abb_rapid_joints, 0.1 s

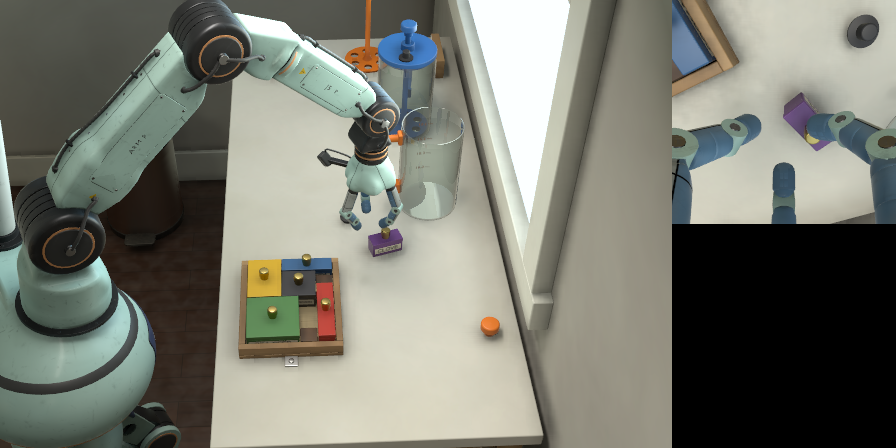R joints 4 34 93 0 46 -12, 524 -43 104, -1 0 -100, 99 13 -1, 39, tips 0 -28 147, 24 14 147, -24 14 147. Torso joints 287. Base. Camera -194 -1159 1350, 36 63 -69, 86 -50 0
MoveAbsJ [4.5,34.2,93.1,0.5,46.1,-12.5], vmax, fine, tool0;
g_MoveTo 39.4;
Set_thumb [0.0,-27.5,146.7];
Set_index [24.0,13.8,146.7];
Set_middle [-24.3,13.9,146.5];
Set_torso [287.3];
Set_base [0.0,0.0,0.0];

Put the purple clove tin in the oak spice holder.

MoveAbsJ [4.4,37.2,87.0,0.4,49.1,-17.8], vmax, fine, tool0;
g_MoveTo 39.7;
Set_index [24.7,14.5,146.5];
Set_middle [-24.2,13.8,146.6];
Set_base [0.1,0.0,0.0];
